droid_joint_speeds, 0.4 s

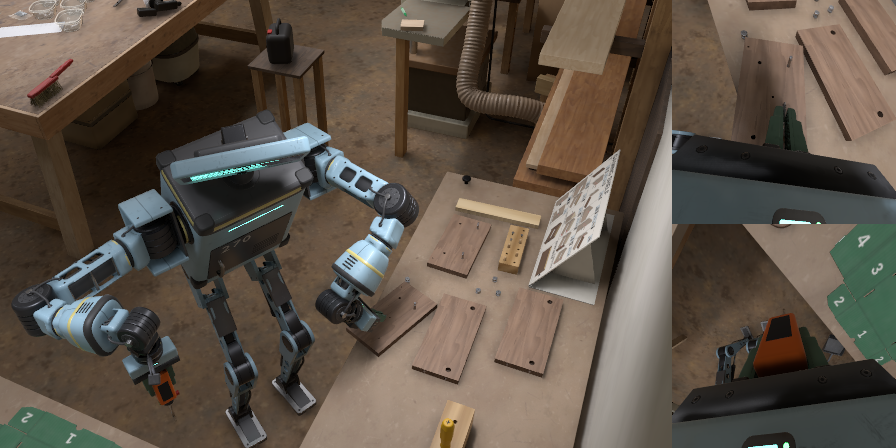R joints 125 80 -84 117 97 -101 -142, 407 -416 1004, 1 0 -100, 0 -100 0, 42. L joints 126 12 -123 98 89 -103 -7, 461 186 861, 1 71 -71, 100 -1 0, 5. Torso joints 402. Base. Camera 1405 -534 2312, -62 39 -68, 57 82 -5

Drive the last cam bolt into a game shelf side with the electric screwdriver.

[0.00, 0.00, 0.00, -0.01, 0.00, 0.01, -0.02, 0.71, 0.00, -0.01, 0.00, -0.01, 0.00, 0.00, -0.01, 1.00, 0.000, 0.001, -0.001, 0.000]
